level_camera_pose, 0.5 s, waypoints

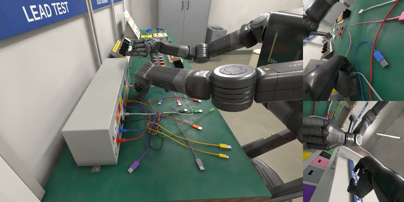R -114 224 702, -88 -2 -47, 46 -23 -86, 10, tips 17 29 107, 17 65 108, 6 44 74, -10 40 66, -21 40 60. L -64 432 662, -40 91 9, -22 1 -98, 16, tips 17 -25 106, 17 -69 108, 7 -44 74, -10 -40 66, -21 -39 60. Base. Camera 431, -1 56 83, 100 2 0
R472556425412498453546477414010t500500500i500500500m500500500r500500500l500500500 L484608415460591509478501402016t500500500i500500500m500500500r500500500l500500500 B500500500

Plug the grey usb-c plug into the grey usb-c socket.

R472556425412498453546477414011r500500499 L484607418460591509478500402016i500502499
